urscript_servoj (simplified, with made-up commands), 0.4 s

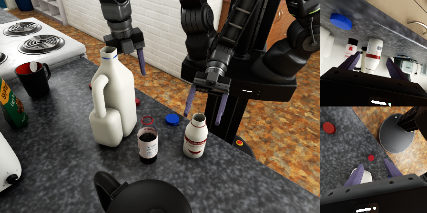R joints 10 2 -5 113 -16 68 -50, 390 -330 128, -9 10 -99, -67 73 14, 64. L joints -76 47 -18 136 -111 58 164, 452 -69 81, 93 0 -37, 0 100 0, 84. Torso joints 576. Camera 934 -22 512, -71 -27 -65, -37 93 2
right: servoj([0.1750, 0.0300, -0.0826, 1.9671, -0.2832, 1.1864, -0.8683])
right: rq_move(106)
left: servoj([-1.3332, 0.8119, -0.3101, 2.3693, -1.9313, 1.0100, 2.8639])
left: rq_move(60)
set_torso([0.576])

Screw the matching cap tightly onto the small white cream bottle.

right: servoj([0.3165, 0.0647, -0.1961, 1.8973, -0.3176, 1.0742, -1.5947])
left: servoj([-1.3314, 0.8085, -0.3105, 2.3689, -1.9327, 1.0063, 2.8605])
